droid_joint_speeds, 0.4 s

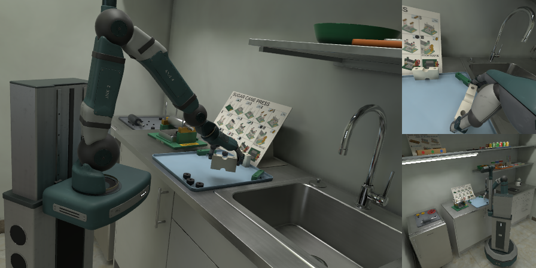R joints -50 -2 138 -3 45, 326 375 994, -14 50 -86, 96 27 0, 86, tips 15 -3 124, 22 98 125, 4 98 125. Torso joints 571. Base. Camera 629 -743 1371, -33 91 -25, 92 37 12

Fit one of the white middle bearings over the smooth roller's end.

[0.00, -0.01, 0.00, 0.01, 0.00, 0.26, 0.002, -0.002, 0.000, 0.000, 0.000, 0.000, 0.000, 0.000, 0.000, 0.000, 0.000, 0.000, 0.000]
